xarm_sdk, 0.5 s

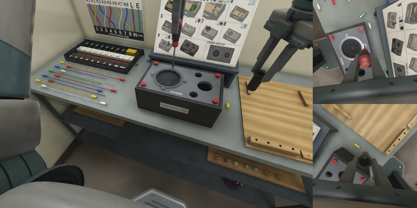R 594 -170 1036, 0 0 -100, -86 -51 0, 41. L 665 142 1109, 0 0 -100, 99 -11 0, 28. Base. Camera 128 26 1321, 60 22 -77, 34 -94 0
right.set_servo_cartesian([593.7, -170.2, 1036.0, 179.8, -0.1, -59.1])
right.set_gripper_position(270)
left.set_servo_cartesian([665.3, 142.4, 1109.2, 179.8, -0.1, 83.7])
left.set_gripper_position(188)
base.move(0.0, 0.0, 0.0)

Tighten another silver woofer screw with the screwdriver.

right.set_servo_cartesian([594.0, -170.3, 1035.9, 179.8, -0.1, -59.1])
right.set_gripper_position(204)
left.set_servo_cartesian([665.5, 141.9, 1106.8, 180.2, 0.1, 49.2])
left.set_gripper_position(123)
base.move(-0.1, -0.2, 0.0)
